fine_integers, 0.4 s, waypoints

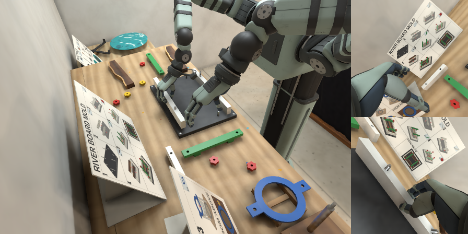R 499 -131 60, 1 1 -100, 99 13 1, 14, tips 12 24 104, 18 52 105, 3 51 105, -11 49 102. L 497 209 259, 0 0 -100, -100 -1 0, 81, tips 13 10 103, 18 -89 104, 3 -89 105, -11 -90 102. Base. Camera 712 605 681, -23 -69 -69, -92 38 -7
49864,-13095,6035,20737,23579,164,1439,1246,2412,10418,1793,5161,10509,290,5061,10546,-1090,4861,10243,49747,20882,25908,22301,-22127,13,8060,1262,1028,10332,1775,-8899,10427,334,-8947,10526,-1056,-9014,10208,0,0,0

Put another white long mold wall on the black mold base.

49867,-13052,4801,20727,23569,186,55,1245,5011,9418,1681,3688,9954,328,4426,10240,-990,4062,9843,49720,20893,25919,22295,-22122,9,8060,1261,1027,10332,1776,-8898,10428,334,-8947,10526,-1057,-9014,10208,26,-26,-2
